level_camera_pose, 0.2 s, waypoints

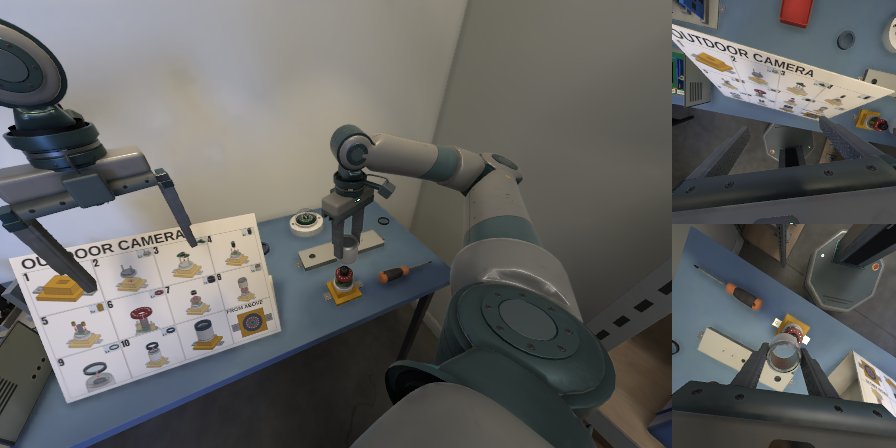R 30 398 433, 0 100 1, -69 1 -73, 57. L -313 265 260, 0 100 0, 72 0 70, 128. Base. Camera 554, 0 60 80, 100 0 0
R507600358500600501431501427057 L422566315500600500572500570128 B500500500

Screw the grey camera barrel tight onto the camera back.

R506603353500600500438500422052
